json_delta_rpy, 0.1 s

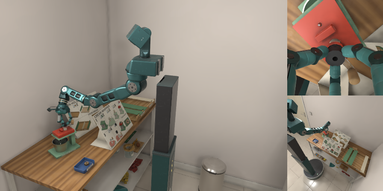R 641 7 1061, 0 0 -100, 3 -100 0, 25, tips 0 -21 152, 18 10 152, -18 10 152. Base. Camera -343 1187 1861, 28 -89 -37, -95 -31 2

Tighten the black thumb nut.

{"arm": {"rotation": {"roll": 0.0, "pitch": 0.1, "yaw": -11.6}, "grip": 0.07, "thumb": {"thumb_x": 0.0, "thumb_y": -1.5, "thumb_z": 1.7}, "index": {"index_x": 2.6, "index_y": 1.2, "index_z": 2.6}, "middle": {"middle_x": -2.0, "middle_y": 1.4, "middle_z": 2.5}}}
